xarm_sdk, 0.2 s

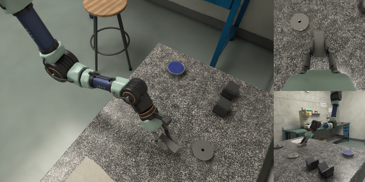R 573 20 51, 69 -11 -71, -16 -99 0, 30. Base. Camera 675 -339 897, -31 47 -82, 83 55 0
arm.set_servo_cartesian([573.2, 20.4, 51.0, -179.8, -44.5, -9.2])
arm.set_gripper_position(262)
base.move(0.0, 0.0, 0.0)

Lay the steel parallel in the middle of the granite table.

arm.set_servo_cartesian([579.0, 13.4, 30.4, -179.9, -44.7, -9.6])
arm.set_gripper_position(7)
base.move(-0.2, 0.0, 0.0)
